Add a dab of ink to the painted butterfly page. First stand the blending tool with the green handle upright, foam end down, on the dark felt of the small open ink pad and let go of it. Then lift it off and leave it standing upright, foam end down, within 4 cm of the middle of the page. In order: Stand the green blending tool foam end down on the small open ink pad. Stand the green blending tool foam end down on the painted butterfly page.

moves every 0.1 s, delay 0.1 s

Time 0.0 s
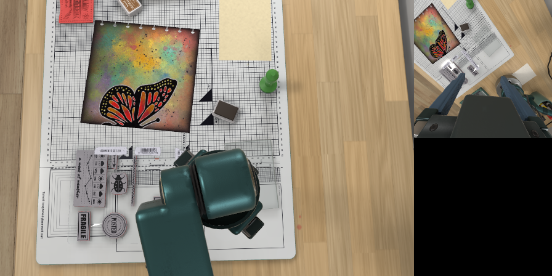C579 R504649260500600500572500431080

hold
R503503505501497499500
R509509513502493498500
R516517525506485496500
R523523536510476493500
R527527544514468492500
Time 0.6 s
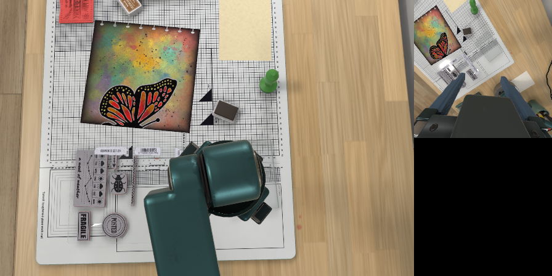C579 R507652265502600504579501439080

R529529548516463492500
R529530550517461493500
R529530550519461495500
R527530550519461497500
R526530550520461499500
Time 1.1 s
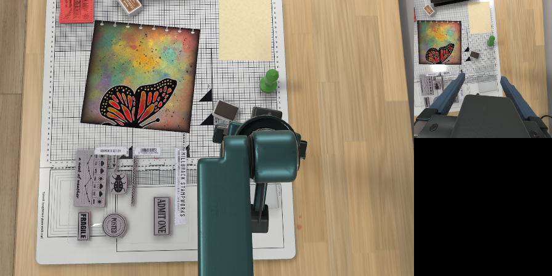C579 R519665285502596529599501488080

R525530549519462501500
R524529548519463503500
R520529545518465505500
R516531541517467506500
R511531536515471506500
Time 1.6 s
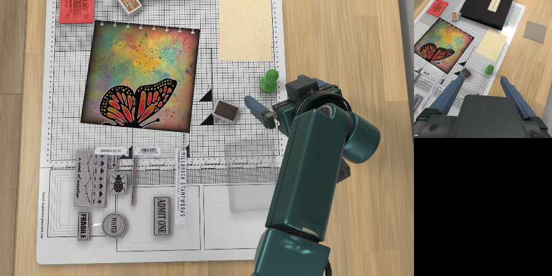C579 R528678305477585547591502542080

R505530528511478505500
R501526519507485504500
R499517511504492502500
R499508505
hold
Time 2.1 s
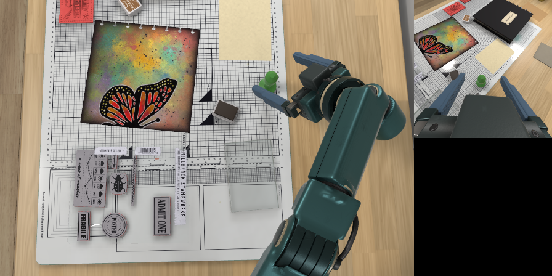C579 R530689314459577549577500564080

hold
hold
R497499494500499500500
R495498486500497500500
R491498477500494500500
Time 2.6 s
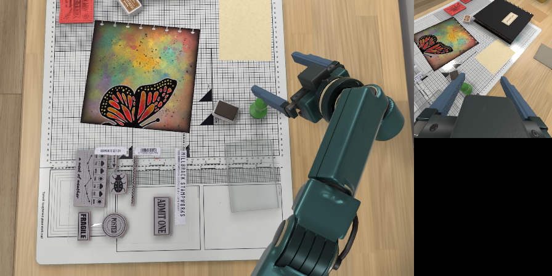C579 R530689313459577549576500565080

R489498471500492500500
R489500472500493500500
R492502478500494500500
R495502487
R497502494
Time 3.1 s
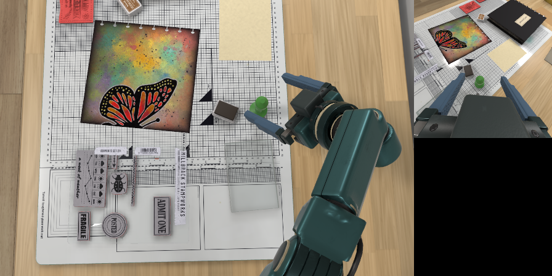C579 R526689303455577546570499571080

hold
hold
hold
R499507501
R497515503499500500478
R494525505
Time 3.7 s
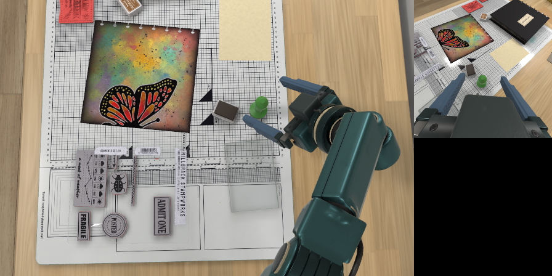C579 R525689302454577545569499572080

R492530507500500500489
R492529507
R493523506
R495514505
R497508503
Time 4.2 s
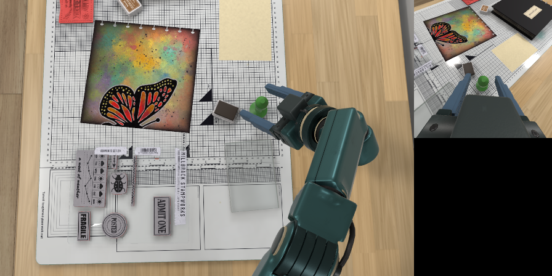C579 R522700305454577545569500572054

R498504502
hold
hold
R500500500500500500464
hold
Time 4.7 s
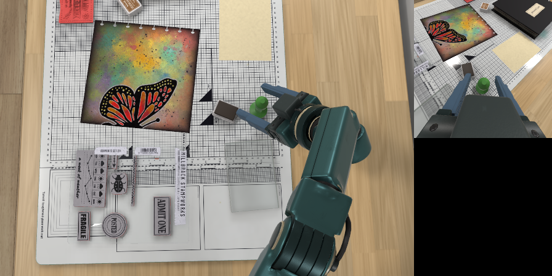C579 R521702306454577545569500572054

hold
hold
R501500500500500500494
hold
R500498500
R499486500
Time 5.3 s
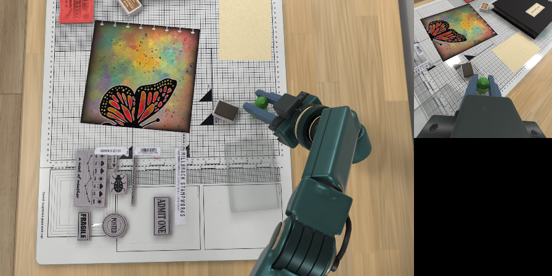C579 R522702306454577545569500572022

R495474500
R480469500
R464473499
R458488499
R464501498
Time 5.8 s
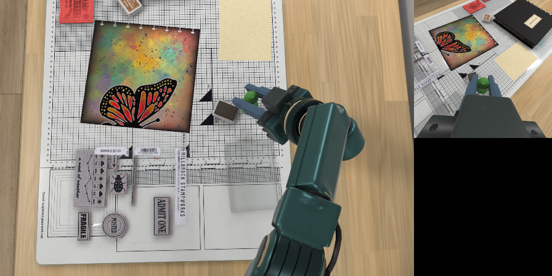C579 R514693306454577545569499572022

R478506499
hold
R497502500
hold
hold
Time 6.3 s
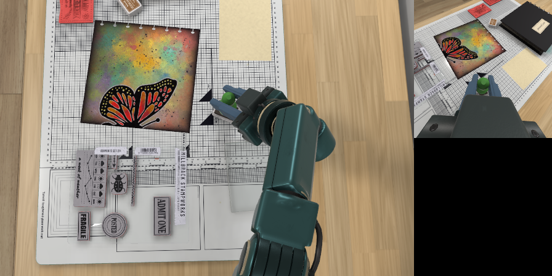C579 R507694305454577545569500572021

hold
R500506500
R500511500
R500514500
R500512500
hold
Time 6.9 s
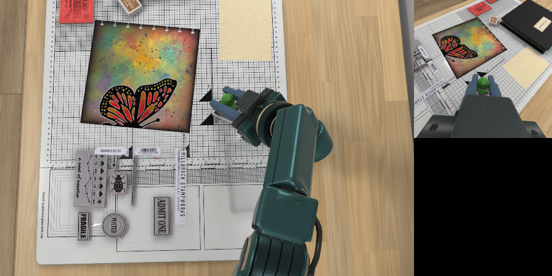C579 R507697306454577545569500572022

R500503500
hold
hold
R500501500500500500540
R500501500500500500540
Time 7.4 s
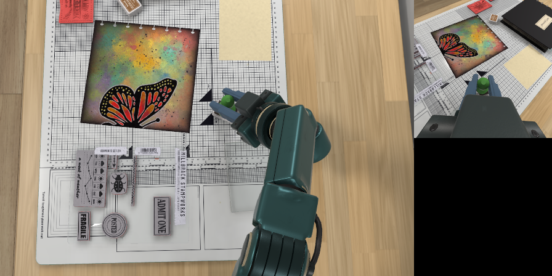C579 R507699306454577545569500572022

R500501500500500500540
R500500500500500500519
hold
hold
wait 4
R500500500500500500460
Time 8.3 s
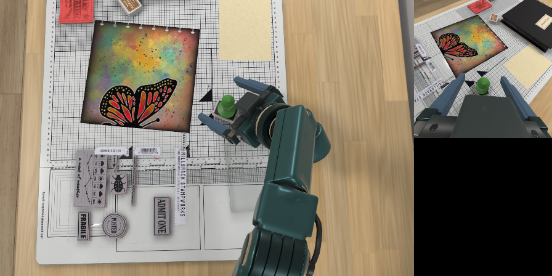C579 R507699306454577545569500572080

R500500500500500500460
R500500500500500500460
R500500500500500500474
hold
hold
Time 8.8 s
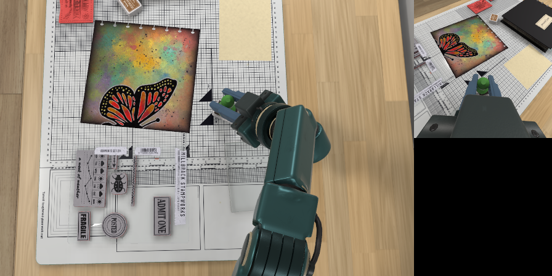C579 R507699306454577545569500572022

R499494500500500500494
R496484502
R485477507500499500500
R469478514500497500500
R454485520500496500500
R446492524500496501500
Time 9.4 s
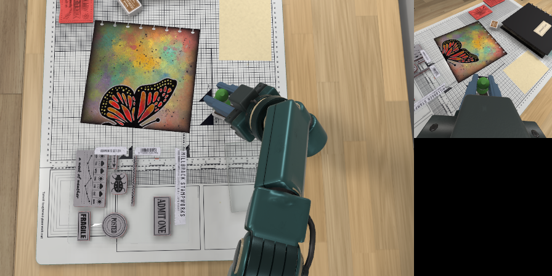C579 R504694307454577544569500573021

R443497525500496501500
R442499525500496501500
R443502525
R444506525501497500500
R453513521501497500500
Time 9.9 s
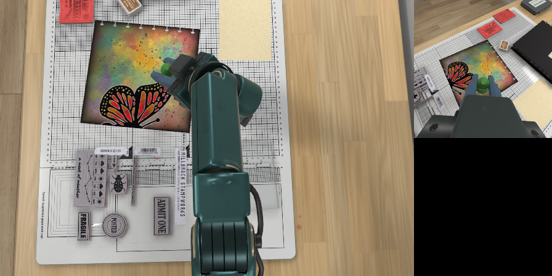C579 R479691318451577540564500577021

R468520515
R483520508
R493514503
R498506501
hold
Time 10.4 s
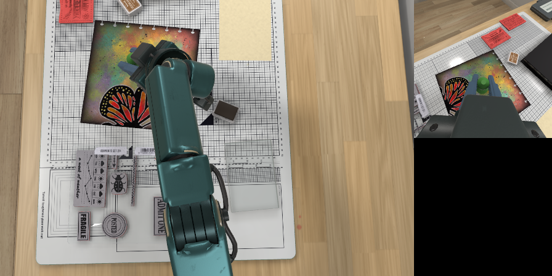C579 R466698324450577540562500579021

hold
hold
R500506500
R500512500
R500515500
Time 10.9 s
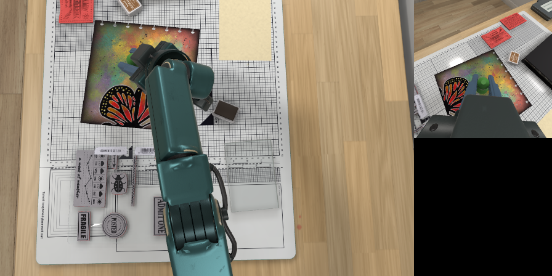C579 R466699324450577540562500579021

R500512500
R500507500
hold
R500500500
R500499500
